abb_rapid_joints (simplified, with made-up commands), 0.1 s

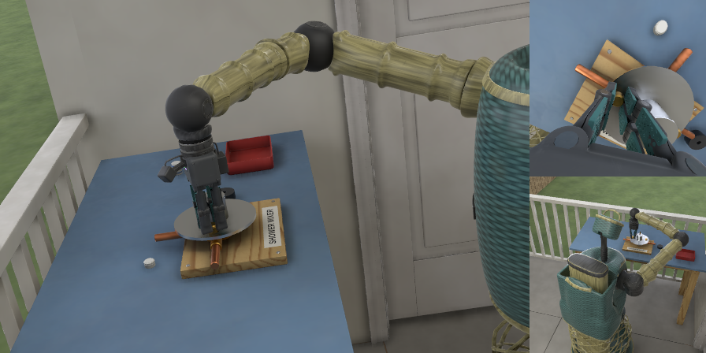R joints 105 18 88 97 104 91 -135, 692 111 84, 0 0 -100, 55 -84 0, 17. Torso joints 440. Base. Camera 163 1272 702, 30 -87 -39, -95 -27 -15
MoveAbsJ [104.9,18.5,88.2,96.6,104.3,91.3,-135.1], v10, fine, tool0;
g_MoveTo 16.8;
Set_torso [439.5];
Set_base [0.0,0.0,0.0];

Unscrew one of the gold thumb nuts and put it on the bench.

MoveAbsJ [103.8,18.6,89.4,96.7,103.5,92.3,-154.9], v50, fine, tool0;
g_MoveTo 0.0;
